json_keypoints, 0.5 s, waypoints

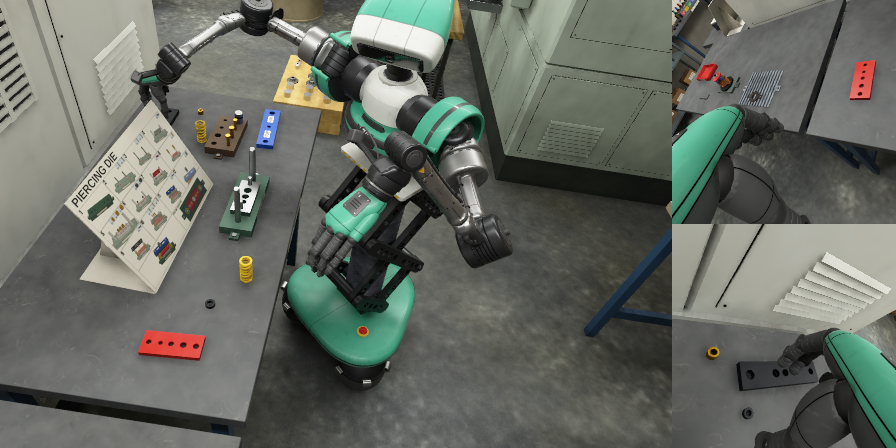R 508 -470 1046, -1 -3 -100, 17 -99 3, 68, tips 15 5 124, 24 88 126, 6 89 125, -10 41 66, -21 39 59. L 499 339 1189, 0 0 -100, -100 0 0, 96, tips 15 12 123, 21 -106 124, 4 -106 125, -13 -107 122, -28 -104 102. Base. Camera 930 758 1849, -50 -50 -70, -78 62 11
{"right": {"points": [508.8, -465.9, 1166.2, 500.1, -426.6, 1044.9, 515.0, -513.6, 1047.7], "thumb": [14.8, 5.2, 124.4], "index": [23.9, 88.3, 125.7], "middle": [6.2, 88.8, 125.4], "ring": [-9.8, 40.7, 65.6], "little": [-21.1, 38.7, 59.4]}, "left": {"points": [499.6, 339.2, 1309.2, 441.5, 338.6, 1189.3, 557.5, 338.8, 1189.2], "thumb": [15.1, 12.0, 123.1], "index": [21.1, -105.7, 124.2], "middle": [4.0, -106.2, 125.3], "ring": [-12.5, -106.9, 121.5], "little": [-28.1, -104.4, 102.2]}, "base": [0.0, 0.0, 0.000]}

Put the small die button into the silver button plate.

{"right": {"points": [609.0, -485.0, 1144.6, 582.9, -455.9, 1022.8, 641.9, -521.5, 1026.5], "thumb": [14.9, 4.7, 124.2], "index": [23.9, 88.1, 125.7], "middle": [6.2, 88.6, 125.4], "little": [-20.9, 38.6, 59.3]}, "left": {"points": [499.5, 339.0, 1309.1, 441.4, 338.5, 1189.2, 557.4, 338.7, 1189.1]}, "base": [-0.1, -0.1, 0.000]}
